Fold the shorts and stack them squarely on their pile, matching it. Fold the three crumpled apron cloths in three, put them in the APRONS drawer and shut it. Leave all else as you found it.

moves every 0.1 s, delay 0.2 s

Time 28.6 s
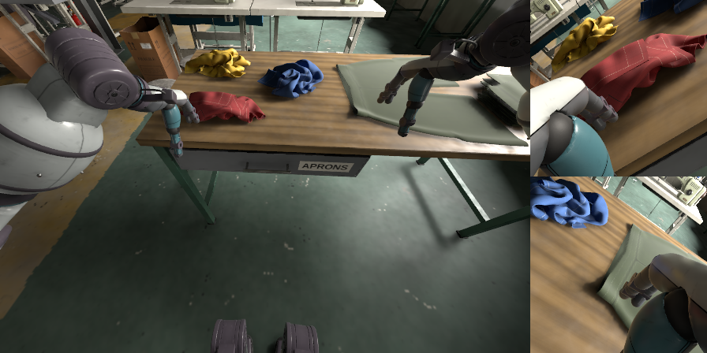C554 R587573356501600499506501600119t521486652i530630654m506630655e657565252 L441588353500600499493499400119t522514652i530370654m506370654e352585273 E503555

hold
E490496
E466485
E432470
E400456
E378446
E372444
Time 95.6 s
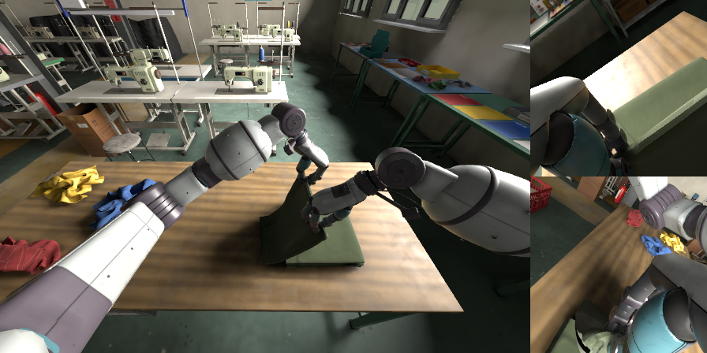C545 R540618319490599500401490501000t520546653i532565654m507568654e659578253 L540619365489599500401489501001t523456653i531432655m507437654e427599322 E500545

R526517499500500506500 L526517501501500506500
R526518500500500506500m500487494 L525518500501499506500
R526518499500500506500 L525518500501499505500
R526518499500500505500 L526518500501500505500
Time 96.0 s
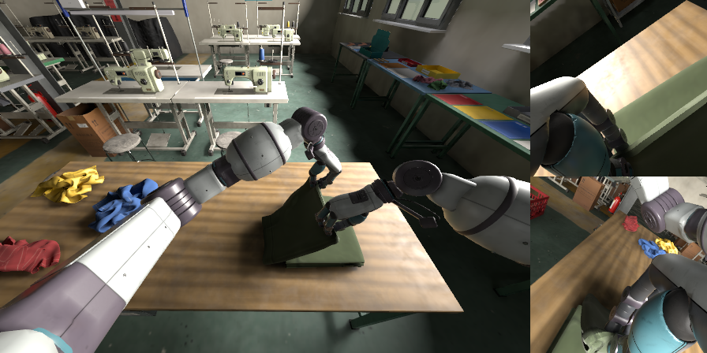C545 R552625318480598500402480501000t520546653i532565654m507568654e665570240 L552627365480598500402480501001t523456653i531432655m507437654e441597324 E500545

R526518500500500505500 L526517500500500505500
R525517500500500505500 L525517500500500506500
R525518500500500506500 L525517501501500506500e529491503
R525517500500500505500 L525516501501500505500e527485505
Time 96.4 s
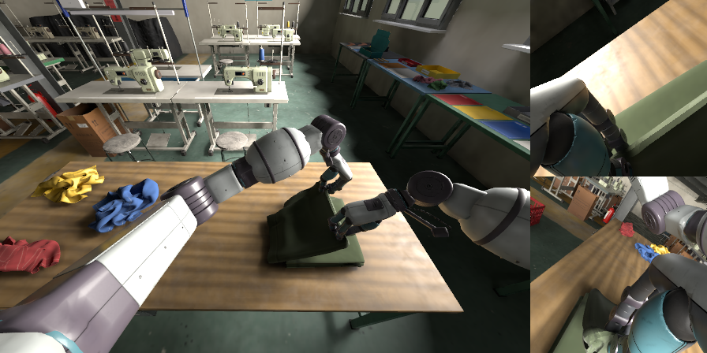C545 R561631318474597500403474501000t520546653i532565654m507568655e667566235 L561633365474597500403474501001t523456653i531433655m507437654e451596325 E500545

R523516500500500505500 L522515500501500504500e522481506
R519514499500500504500 L518514500501500504500e519480506
R514512499500500503500 L514511500500500503500e516483505
R510508500500500502500 L510508501500500502500e512488504
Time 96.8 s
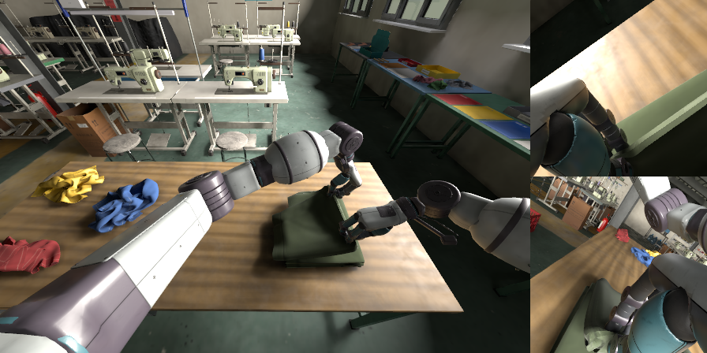C545 R570638319466594500406466501000t520546653i532565654m507568655e668564231 L571640365466594500406466501001t523456653i531433655m507437654e462591326 E500545

R506504500 L506504501e506494502
hold
hold
hold
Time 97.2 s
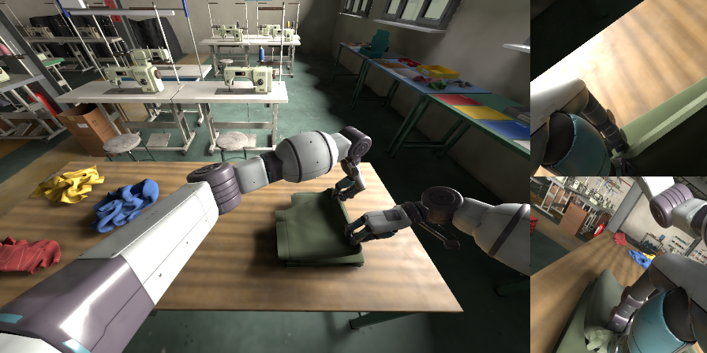C545 R575642318463593500407463501000t520546653i532565654m507568655e668564230 L575644365463593500407463501001t523456653i531433655m507437654e467585328 E500545

hold
hold
R502501499 L502501500e502496502
R504503499499500501500 L504503500500500501500e505492503
